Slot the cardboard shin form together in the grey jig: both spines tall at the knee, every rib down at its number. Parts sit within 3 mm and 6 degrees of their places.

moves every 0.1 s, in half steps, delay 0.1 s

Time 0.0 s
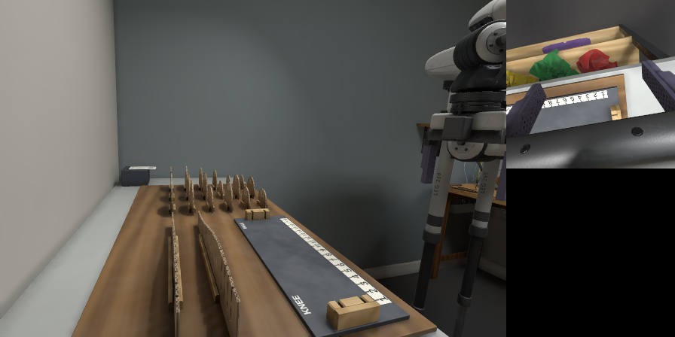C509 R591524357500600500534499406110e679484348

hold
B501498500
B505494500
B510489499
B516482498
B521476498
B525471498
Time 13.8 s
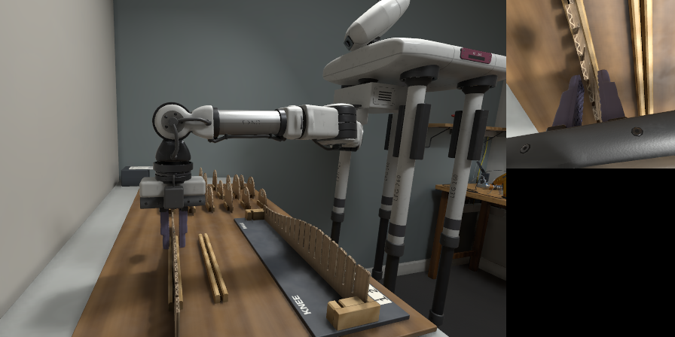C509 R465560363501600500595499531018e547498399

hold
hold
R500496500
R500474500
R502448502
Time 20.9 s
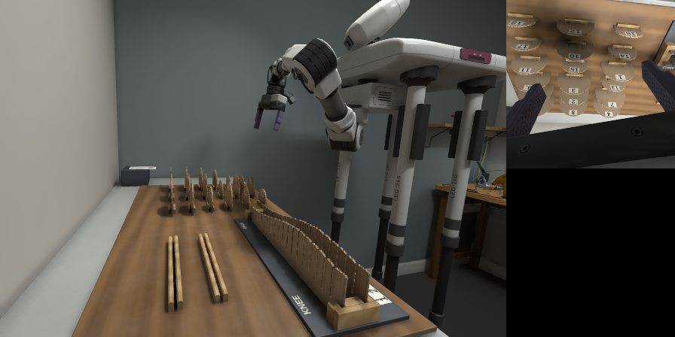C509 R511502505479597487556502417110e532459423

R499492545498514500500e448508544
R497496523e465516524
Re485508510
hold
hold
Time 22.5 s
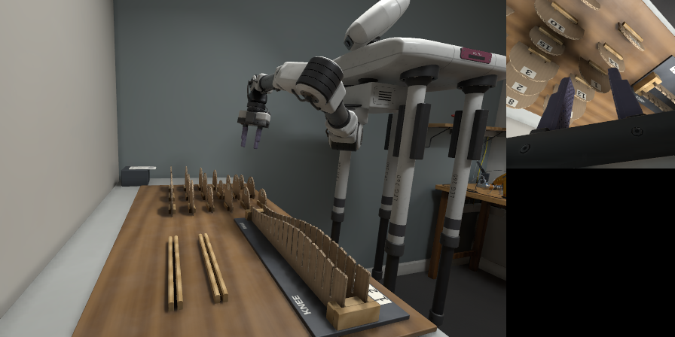C509 R494523483490599489597508478025e541474408

R454566422515434492500
R454568424513442494500
R462562435511456494500
R470554448510470497500
R479542467
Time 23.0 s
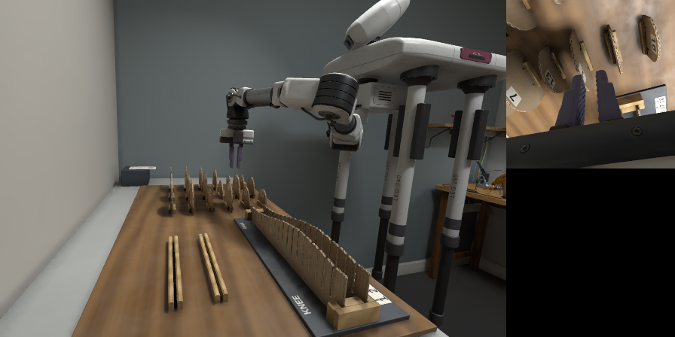C509 R484539464500600498596500527014e547485401

R487530480
R495516493500500500500
hold
hold
hold
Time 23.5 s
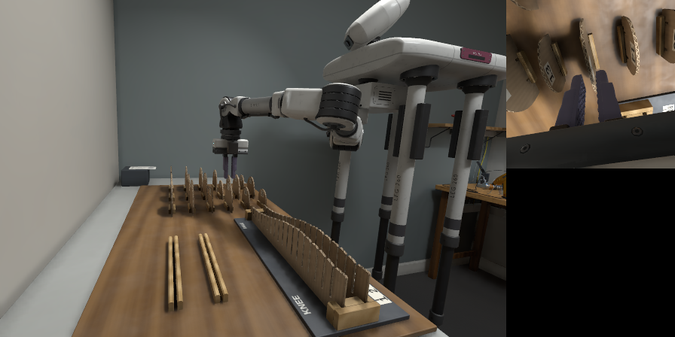C509 R481545461501600500595500531014e548487400

R500514500500500502500
R498530500
R500538500
R498532502
R500524502
R500516500500500500486
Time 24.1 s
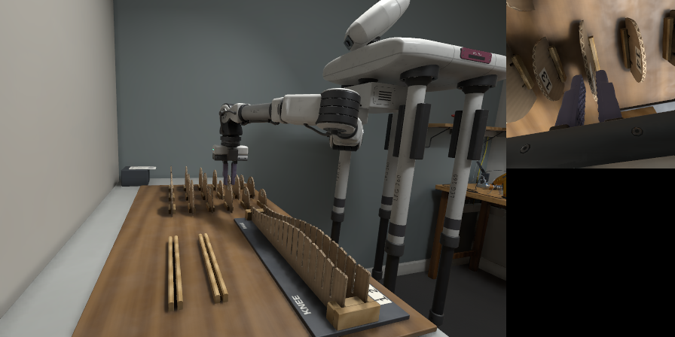C509 R481552461500600500595500531014e547491400

hold
hold
hold
hold
hold
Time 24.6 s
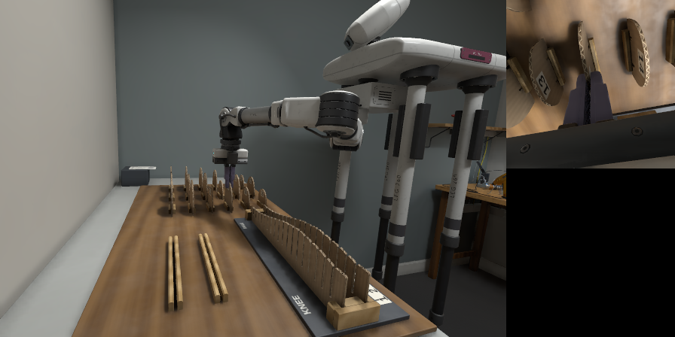C509 R481553461500600500595500531003e547491400

R500496500
R500474500
R502450498
R507428483500498500500
R517422463500492500500
R530440431500482500500e570482479
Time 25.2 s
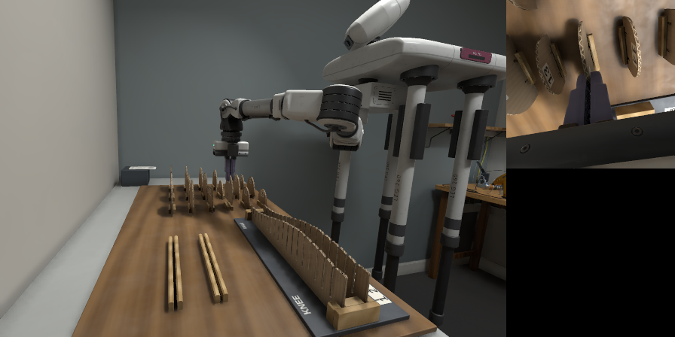C509 R482542459500600500595500532003e551485399

R544464402500474500500
R553482383500464500500
R556484376500458500500
R558484374500452498500
R558484374500448498500
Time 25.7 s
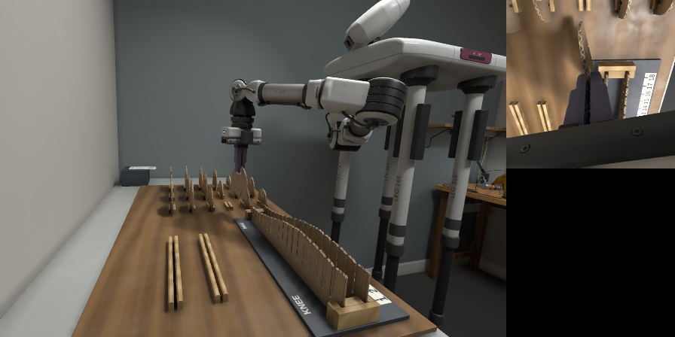C509 R494534433499600500582501557003e578485393

R558486374500446498500
R556486376500444500500
R556484376500442500500
R556484374498442500500
R558484374498442498500
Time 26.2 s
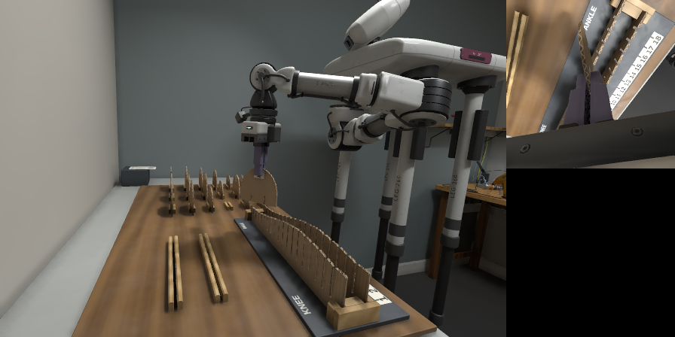C509 R508530402499600501546500589003e599484395

R558484374500442498500
R556484374500444498500
R556484374498446500500
R556484376498450500500
R558484376498454500500
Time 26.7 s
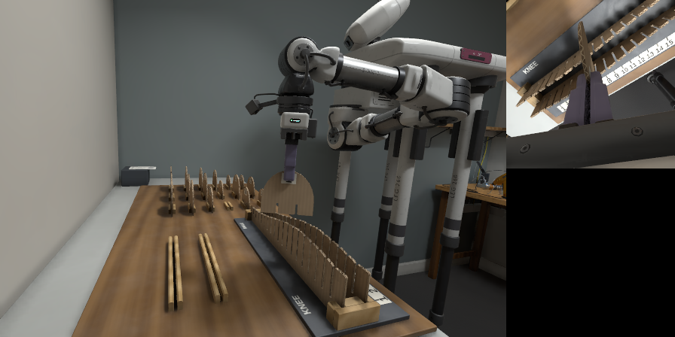C509 R522526370500600500499500600003e608482397

R554488378500462498500
R551496383500468498500
R543508400498478498500
R535520422498486500500
R519528453498494500500
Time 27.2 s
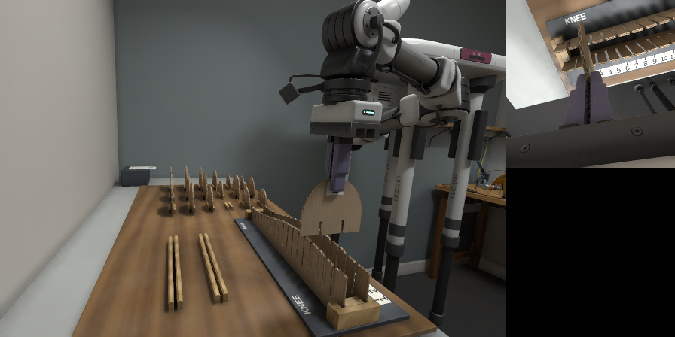C509 R535525342500600500471500596003e605483396

R509528476
R501518494
R500506498
hold
hold
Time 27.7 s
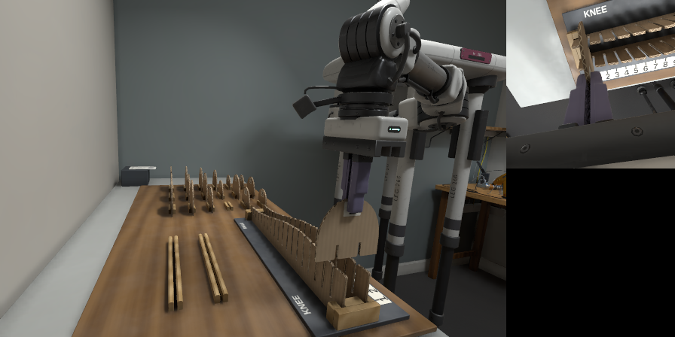C509 R537529338500600500469500595003e605485396

hold
R500508502
R503516504502500500500
R503524504
R500524502
R500526500
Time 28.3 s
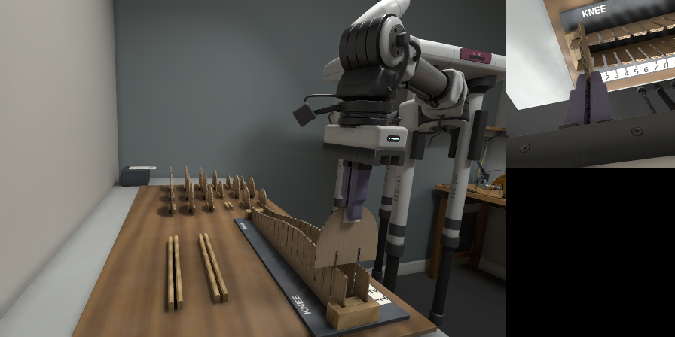C509 R537533338500600501469499595003e605487396

R500528500
R500540500
R498550500
R498556500
R498558500
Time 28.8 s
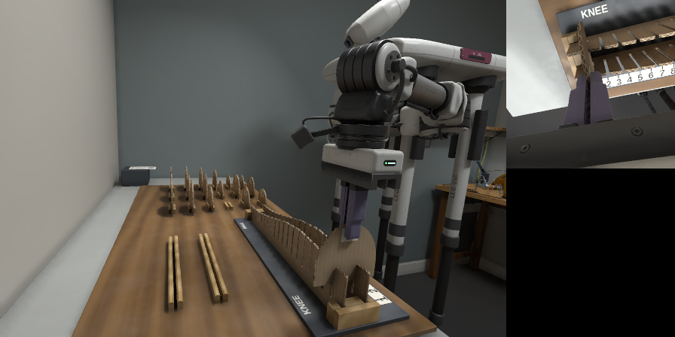C509 R537542338500600500469500595003e607491395

R500552500
R500544500
R500532500
R500526500
hold
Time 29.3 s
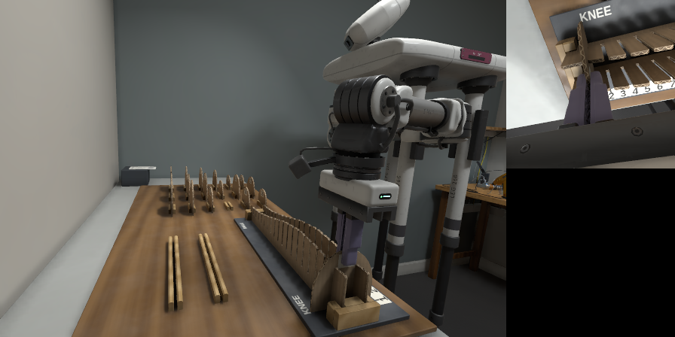C509 R537551338500600501469500595003e607495395

R500510500
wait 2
R500506500
R500502500502500500511
hold
R500502500500500500500
hold
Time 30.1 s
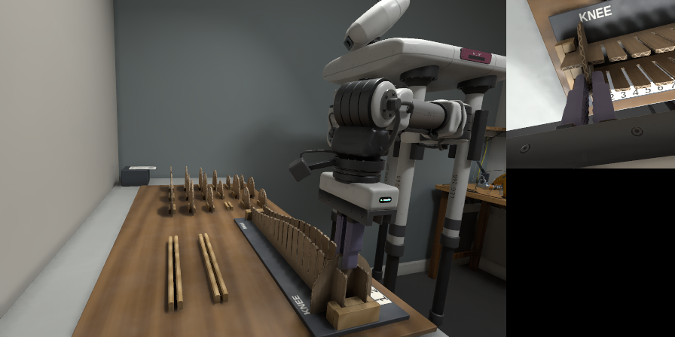C509 R537551338500600501469499595014e607495395

R500496500
R500474500
R498446500
R497412505
R490396514500502500500
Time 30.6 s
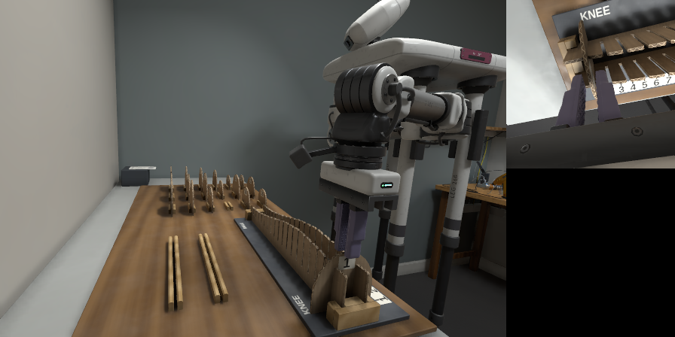C509 R537542338500600501469499595014e607490395

R477414536500506500500
R461448561500512500500
R441482588502520500500
R429500606502526500500e491502497
R423510617500532500500
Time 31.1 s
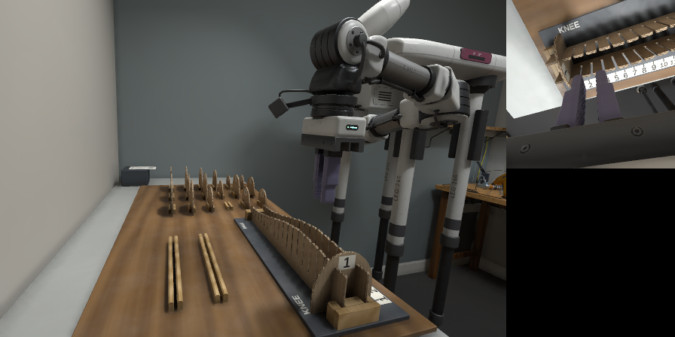C509 R526530355500600501481499598014e605484396

R421510619500534500500
R421510619502538500500
R421510619502540502500
R423510619502542502500
R423510619500542502500
